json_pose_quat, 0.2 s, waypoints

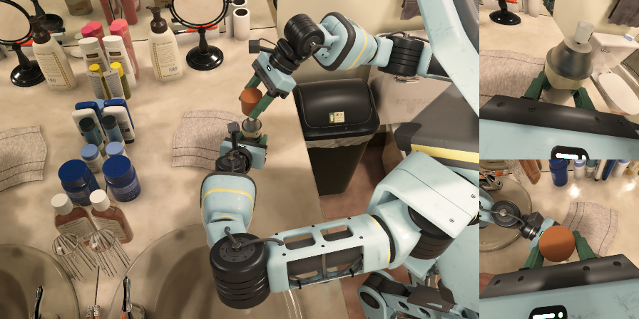R 557 222 985, 22 59 -77, 94 -35 0, 52. L 562 204 845, 45 -80 -39, -87 -50 2, 51. Camera 11 736 1744, 46 -40 -79, -68 -73 -3
{"right": {"position": [0.557, 0.222, 0.985], "rotation": [0.192, -0.774, -0.537, -0.276], "gripper": 0.052}, "left": {"position": [0.562, 0.204, 0.845], "rotation": [0.284, 0.726, -0.413, 0.471], "gripper": 0.051}}

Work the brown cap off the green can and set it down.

{"right": {"position": [0.556, 0.221, 0.985], "gripper": 0.042}, "left": {"position": [0.547, 0.206, 0.845], "gripper": 0.041}}
